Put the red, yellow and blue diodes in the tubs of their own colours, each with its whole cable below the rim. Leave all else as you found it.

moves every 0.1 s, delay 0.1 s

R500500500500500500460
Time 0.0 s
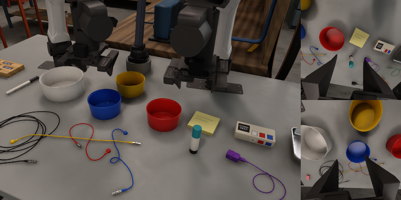C535 R465580401499600502598502478075 L529575373501600502598500478075

R498502494500494499460
R496505484499484499460
R495508473498474498472
R494510467498468497500
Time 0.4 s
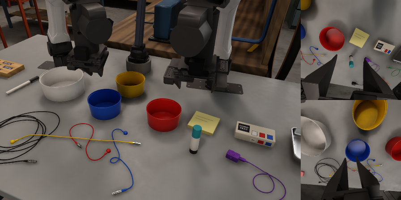C535 R463582396500600501600500498017 L529575373501600502598500478075

R493512464498465496500
R493513464498464497500
R493514466498464497500
R494515468498464498500
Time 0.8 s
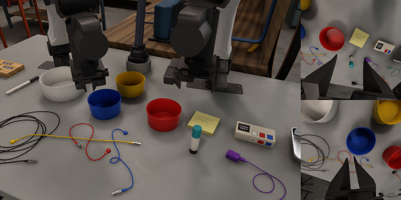C535 R461586383504600499592497540017 L529575373501600502598500478075

R494517470498464498500
R495519471498464499500
R495520473498463499500
R496521476498464500500
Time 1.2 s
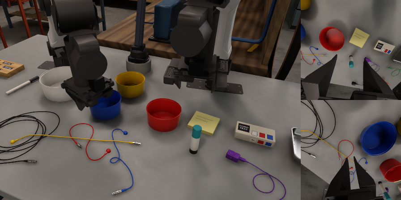C535 R458593371507600499556497583017 L529575373501600502598500478075

R497520479498467500500
R498517482498472500500
R498511487498481500500
R499506494500491500500
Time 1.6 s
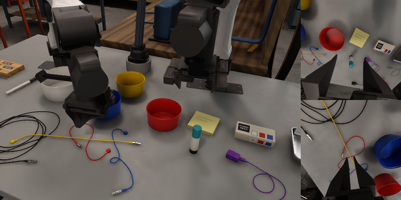C535 R457599364507600498523500597017 L529575373501600502598500478075

R499504499
hold
hold
R500511500500498500500
R499524500500494500500
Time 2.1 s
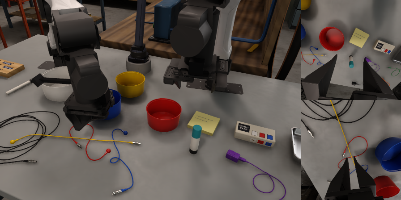C535 R457599363507600498519500598017 L529575373501600502598500478075

R498529500501494500500
R499521500
R500512498
R500511500
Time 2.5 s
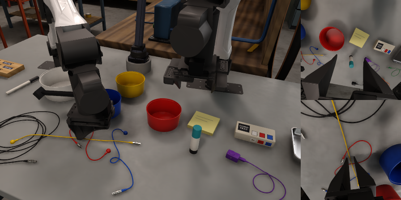C535 R457608363507600499513500599017 L529575373501600502598500478075

R500509501
R499508501
hold
hold
R500508501501500500497
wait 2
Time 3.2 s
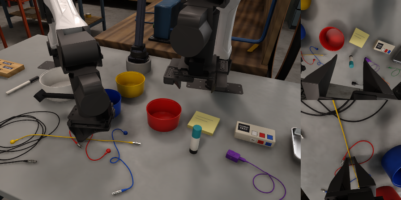C535 R457609363507600499512501599017 L529575373501600502598500478075

R499508502501500500497
hold
R498509503502500500497
R499509503
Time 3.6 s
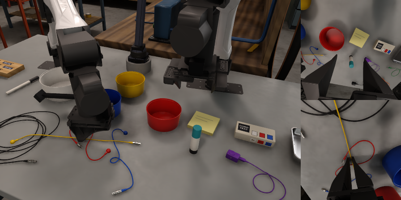C535 R457609362507600497512502599011 L529575373501600502598500478075

R500509502502500501497
R499508502
hold
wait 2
R499495502
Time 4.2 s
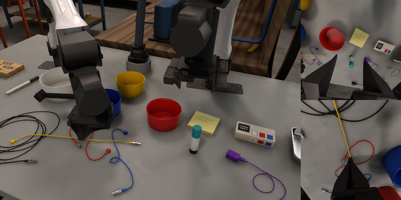C535 R457609363507600498512501599001 L529575373501600502598500478075

R498480502501501500500
R497466501499505498500
R495454502496510496500
R491443502491517493500
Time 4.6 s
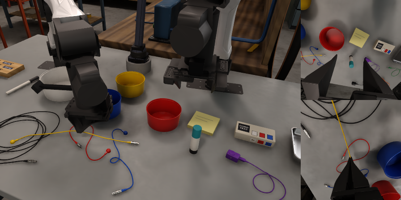C535 R456601364508600498516501599001 L529575373501600502598500478075

R488437503488523492500
R486437505488526491500
R486440508489526490500
R488442511490527490500
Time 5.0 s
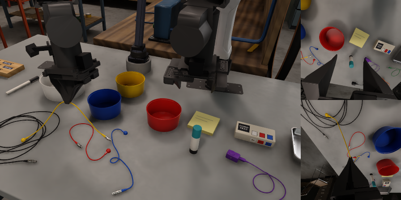C535 R451575365516596477550513586001 L529575373501600502598500478075

R491442516492529489500
R498446525495530488500
R507451534499531486500
R515462542504529485500
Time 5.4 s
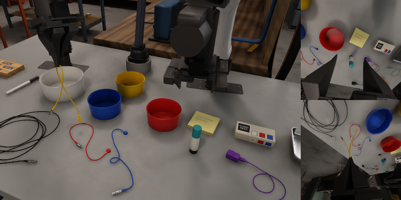C535 R450556372518592464578509562001 L529575373501600502598500478075

R524472547508525485500
R529484551511521485500
R533491553513519485500
R534497554514517485500
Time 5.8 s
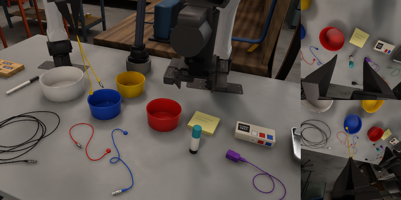C535 R462547394527591469594482528001 L529575373501600502598500478075

R534499552514516485500
R535499553514516485500
R535499552514515486500
R533499548513514487500
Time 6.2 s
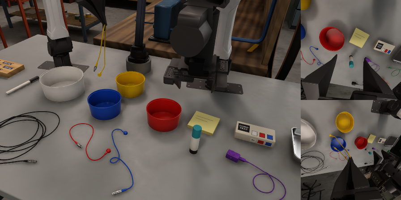C535 R476547414540589479592460502001 L529575373501600502598500478075

R528500541512512488500
R518499526507508492500
R507499511
hold
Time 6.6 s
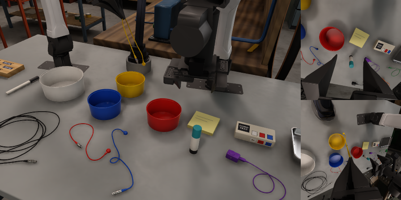C535 R484547425547587484586451487001 L529575373501600502598500478075

hold
hold
hold
hold
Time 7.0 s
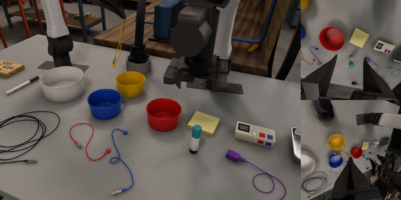C535 R484546425547587484586451487001 L529575373501600502598500478075

hold
hold
hold
hold
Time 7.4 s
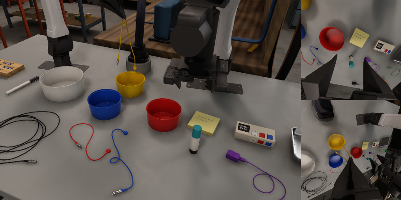C535 R484546425547587484586451487001 L529575373501600502598500478075

hold
hold
hold
hold
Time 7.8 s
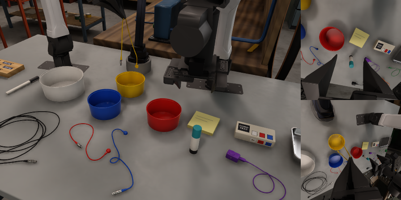C535 R484546425547587484586451487001 L529575373501600502598500478075

hold
hold
hold
hold
